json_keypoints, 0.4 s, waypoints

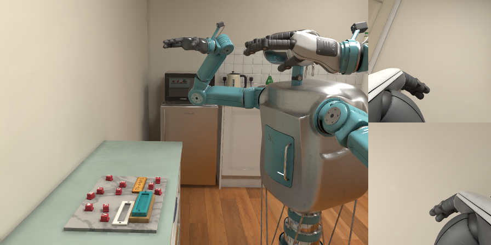R 482 -183 519, 66 74 -12, 75 -66 5, 96, tips 15 -12 123, 21 106 124, 4 106 125. L 407 355 480, 46 -84 -29, -86 -34 -38, 96, tips 15 12 123, 21 -106 124, 4 -106 125. Base. Camera 734 951 490, -23 -95 -23, -97 23 1
{"right": {"points": [402.4, -271.4, 532.5, 438.5, -144.2, 515.7, 525.3, -220.9, 521.7], "thumb": [15.0, -12.0, 123.1], "index": [21.2, 105.6, 124.3], "middle": [4.0, 106.3, 125.3]}, "left": {"points": [352.0, 455.7, 514.8, 357.0, 335.2, 458.1, 457.0, 374.7, 501.7], "thumb": [15.1, 11.9, 123.1], "index": [21.2, -105.6, 124.3], "middle": [4.1, -106.1, 125.3]}, "base": [0.0, 0.0, 0.000]}

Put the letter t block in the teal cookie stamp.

{"right": {"points": [402.3, -271.2, 533.0, 438.3, -144.0, 516.2, 525.1, -220.7, 522.2]}, "left": {"points": [351.7, 455.8, 515.3, 356.8, 335.2, 458.6, 456.7, 374.7, 502.3]}, "base": [17.4, -4.8, 0.001]}
